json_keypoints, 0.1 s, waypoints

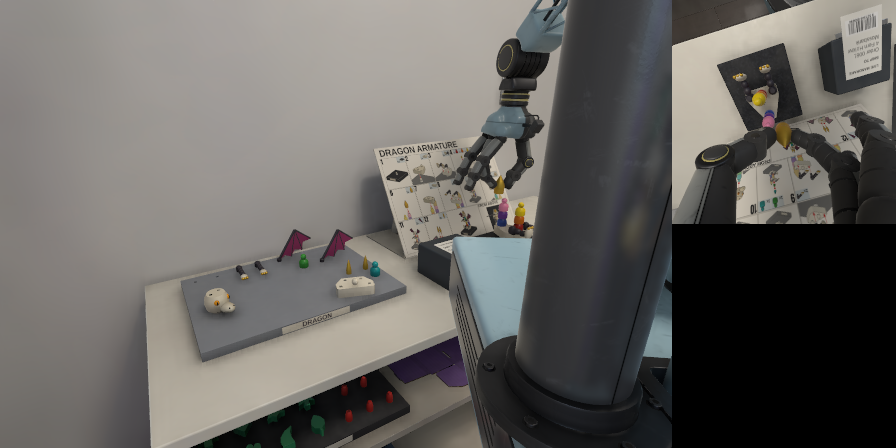R 721 50 189, -2 7 -100, -31 95 7, 17, tips 0 -22 175, 30 95 176, 0 18 177, -30 95 176. Camera -233 291 409, 93 17 -34, 17 -98 -4
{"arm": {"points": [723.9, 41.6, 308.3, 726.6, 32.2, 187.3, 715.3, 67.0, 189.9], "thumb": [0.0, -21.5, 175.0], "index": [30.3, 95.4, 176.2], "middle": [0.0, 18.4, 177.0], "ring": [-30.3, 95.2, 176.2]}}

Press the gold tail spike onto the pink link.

{"arm": {"points": [734.9, 27.3, 305.5, 735.8, 24.5, 185.0, 729.0, 45.9, 186.5], "thumb": [0.0, -9.1, 170.4], "index": [30.3, 95.3, 176.2], "middle": [0.0, 0.9, 169.7], "ring": [-30.3, 94.8, 176.4]}}
